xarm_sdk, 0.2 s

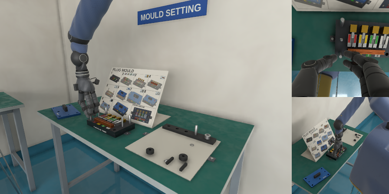R 550 -36 850, 6 -2 -100, 30 -95 4, 17, tips 0 -21 177, 15 19 178, -15 19 178. Base. Camera 378 -854 1136, 51 82 -26, 85 -53 -1
arm.set_servo_cartesian([550.3, -36.2, 850.5, 177.8, -2.8, 17.8])
arm.set_gripper_position(95)
arm.move_thumb(0.0, -20.6, 176.6)
arm.move_index(15.2, 19.0, 178.0)
arm.move_middle(-15.2, 18.9, 177.7)
base.move(0.0, 0.0, 0.0)

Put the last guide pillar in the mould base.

arm.set_servo_cartesian([562.2, -48.3, 880.4, 177.8, -2.8, 14.8])
arm.set_gripper_position(100)
arm.move_thumb(0.0, -20.4, 176.7)
arm.move_index(15.2, 19.5, 178.2)
arm.move_middle(-15.2, 18.7, 177.8)
